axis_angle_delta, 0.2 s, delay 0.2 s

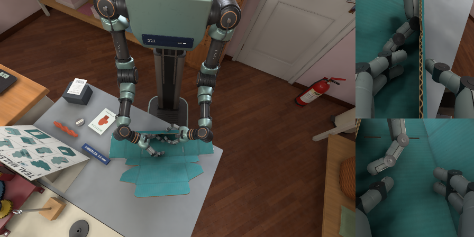R 503 -7 24, 10 83 -55, 99 0 17, 56, tips 0 -39 146, 12 34 147, -12 34 146. L 428 21 32, -17 -81 -56, -92 -8 39, 25, tips 0 21 143, 12 -19 144, -12 -23 144. Base. Camera 755 36 914, -44 4 -90, -4 100 7

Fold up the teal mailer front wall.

right position: -0.2 -2.8 1.2; rotation: -0.98 -0.04 0.17 1.5; gripper: 5.5; thumb: 0.0 0.2 0.0; index: 0.0 0.0 0.0; middle: 0.0 0.0 0.0
left position: -0.2 0.1 -0.8; rotation: 0.21 0.98 0.00 1.2; gripper: 3.3; thumb: 0.0 0.2 0.1; index: 0.0 -0.4 0.1; middle: 0.0 -0.6 0.2
base: 0.0 0.0 0.0
